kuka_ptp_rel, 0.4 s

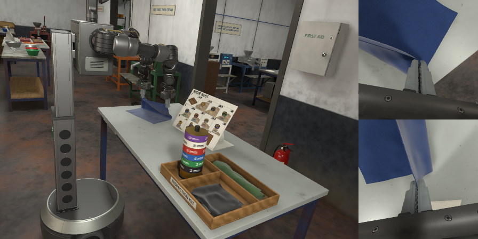R joints 86 -1 -118 70 -53 0 51, 581 -3 114, 13 13 -98, 91 38 17, 2. L joints 95 27 -131 105 -51 -5 -163, 477 241 117, 0 0 -100, -54 84 0, 3. Torso joints 858. Base. Camera -228 -1581 654, 47 81 -34, 88 -46 12

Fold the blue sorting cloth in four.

R: PTP_REL {A1 -2.34, A2 5.28, A3 -0.46, A4 11.76, A5 5.07, A6 -13.29, A7 2.83}
R: GRIP(4.6)
L: PTP_REL {A1 -2.28, A2 -1.38, A3 -0.40, A4 2.57, A5 0.53, A6 -3.78, A7 0.26}
L: GRIP(0.0)
